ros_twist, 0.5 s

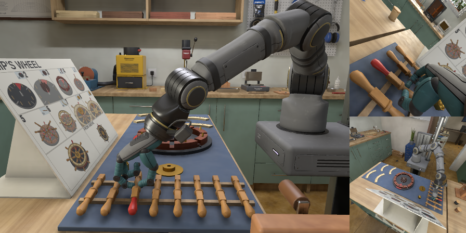R 528 339 21, -7 0 -100, 100 1 -7, 0, tips 15 30 90, 16 47 92, 6 37 54. Base. Camera 450 808 268, 1 -98 -21, -100 -2 1

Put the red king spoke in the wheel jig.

twist: {linear: {x: 0.001, y: -0.129, z: 0.111}, angular: {x: 0.00, y: -0.03, z: -0.61}}
gripper: {position: 0.000}
thumb: {thumb_x: 0.000, thumb_y: 0.000, thumb_z: 0.000}
index: {index_x: 0.000, index_y: 0.000, index_z: 0.000}
middle: {middle_x: 0.000, middle_y: 0.002, middle_z: -0.002}
cmd_vel: {linear: {x: 0.000, y: 0.000}, angular: {z: 0.000}}
